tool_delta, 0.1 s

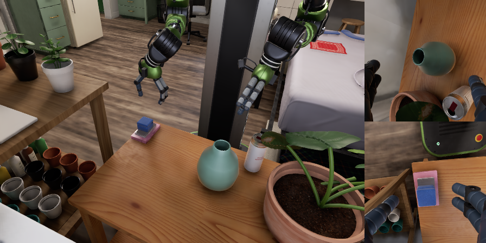R -103 494 806, -1 100 0, 90 1 -43, 79, tips 0 -48 145, 12 47 147, -12 47 147. L 200 398 602, -49 71 -51, 21 66 72, 126, tips 0 75 145, 12 -74 147, -12 -74 147. Camera 1265, 2 61 80, 100 -4 0

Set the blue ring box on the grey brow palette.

R519501493500501500501t500500500i500500500m500500500 L500500500500500500500
